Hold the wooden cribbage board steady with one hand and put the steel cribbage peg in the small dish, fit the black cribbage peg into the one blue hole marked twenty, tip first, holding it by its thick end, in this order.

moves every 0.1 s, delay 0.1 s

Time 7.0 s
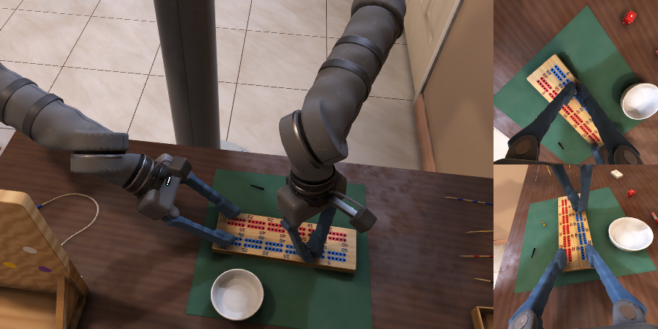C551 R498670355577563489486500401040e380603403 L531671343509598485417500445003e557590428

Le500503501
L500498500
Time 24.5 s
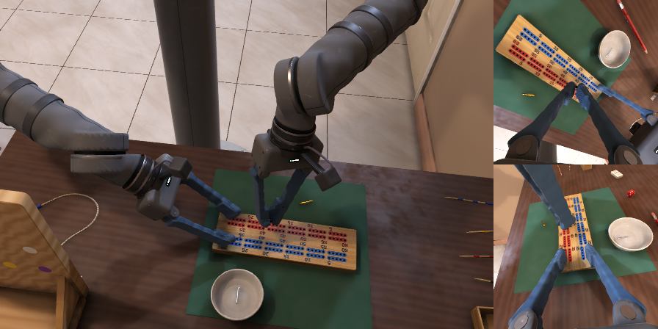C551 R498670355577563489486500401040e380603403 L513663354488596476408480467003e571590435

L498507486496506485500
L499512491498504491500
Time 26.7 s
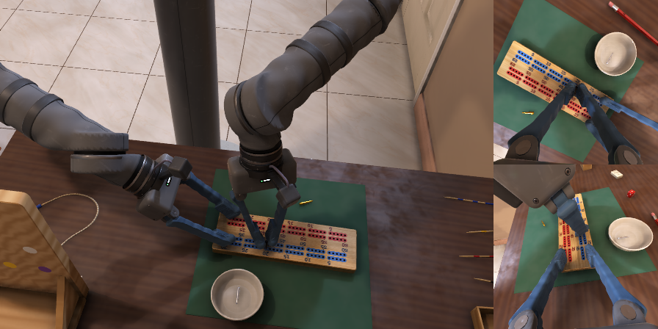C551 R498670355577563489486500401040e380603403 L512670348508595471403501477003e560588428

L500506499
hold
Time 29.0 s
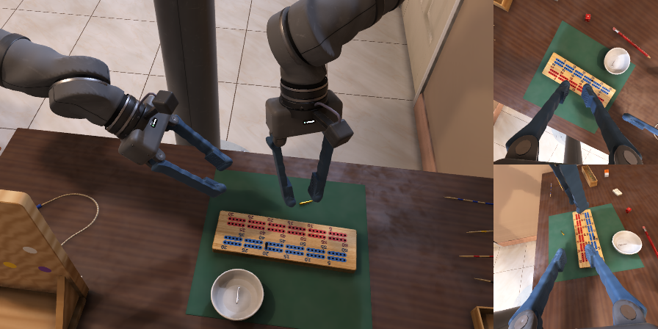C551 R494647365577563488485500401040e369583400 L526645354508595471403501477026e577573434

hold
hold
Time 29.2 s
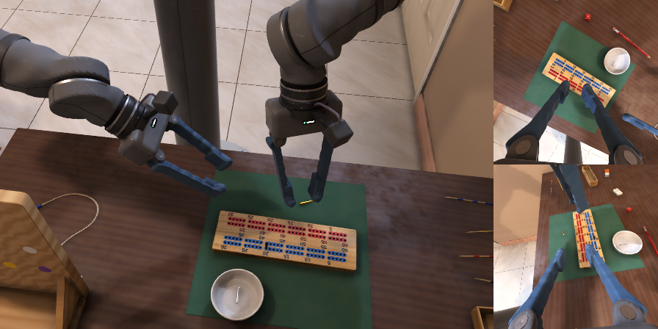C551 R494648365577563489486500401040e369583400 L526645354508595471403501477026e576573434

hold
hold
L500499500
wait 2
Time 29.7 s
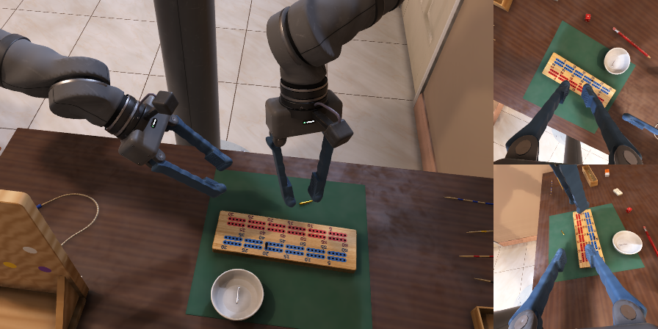C551 R494648365577563489486500401040e369583400 L526645354508595471403501477026e577573434

hold
hold
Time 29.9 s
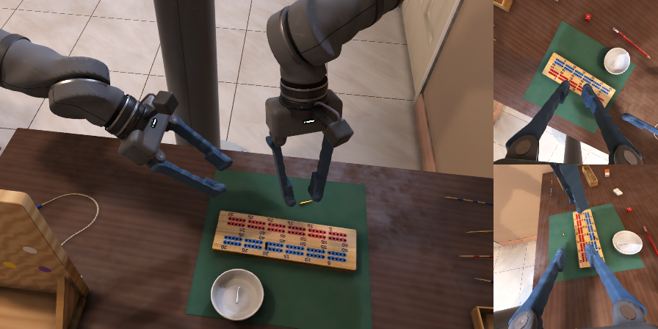C551 R494648365577563489486500401040e369583400 L526644354508595471403501477026e577573434

hold
hold
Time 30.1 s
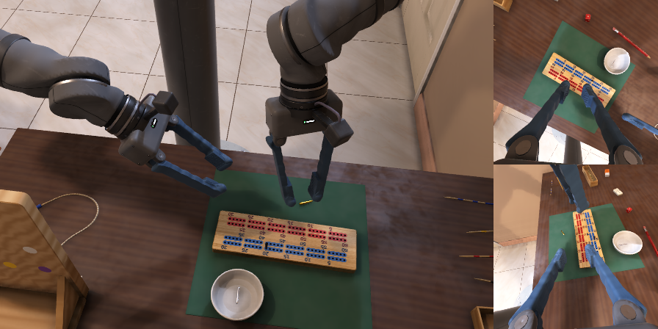C551 R494648365577563489486500401040e369583400 L526644354508595471403501477026e577573434

hold
hold
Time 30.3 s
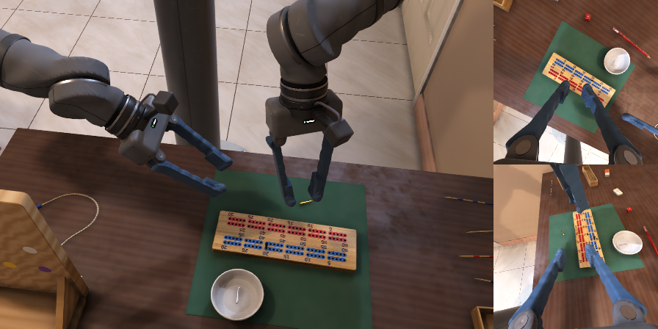C551 R494648365577563489486500401040e369583400 L526644354508595471403501477026e577573434

hold
hold
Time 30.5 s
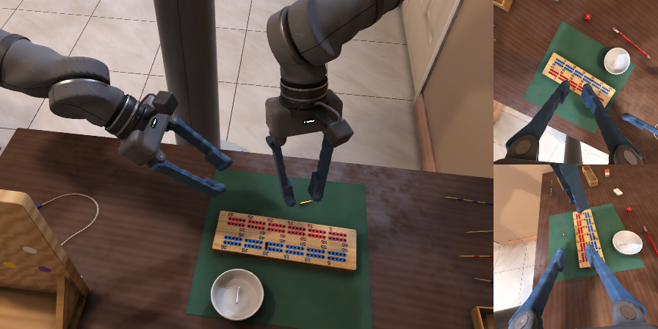C551 R494648365577563489486500401040e369583400 L526644354508595471403501477026e577573434

done
